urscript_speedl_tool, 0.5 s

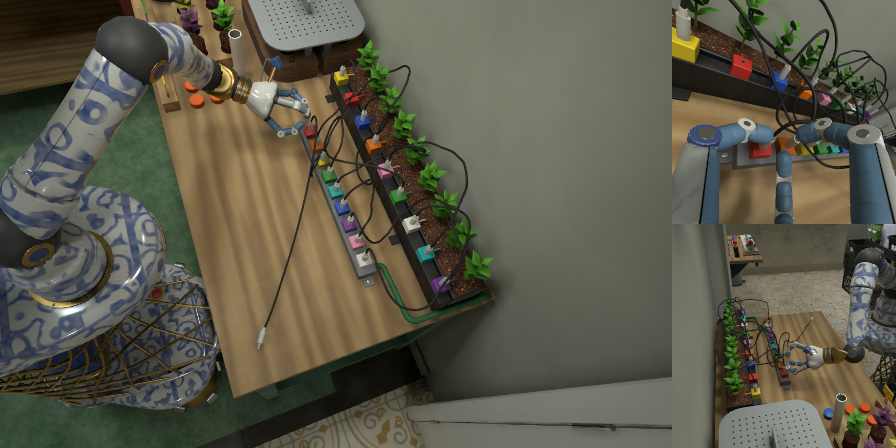R 8 831 663, 92 37 -12, -9 -9 -99, 27, tips 0 -22 132, 20 11 133, -18 10 132. Base. Camera 929, 9 90 42, 100 -9 0

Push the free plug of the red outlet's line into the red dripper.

speedl(in_tool([0.073, 0.045, -0.213, -0.39, -0.45, -0.39]), a=5)
rq_move(207)
set_thumb([0.000, 0.000, 0.000])
set_index([-0.003, -0.001, -0.001])
set_middle([0.000, 0.000, 0.000])
set_base([0.000, 0.000, 0.000])
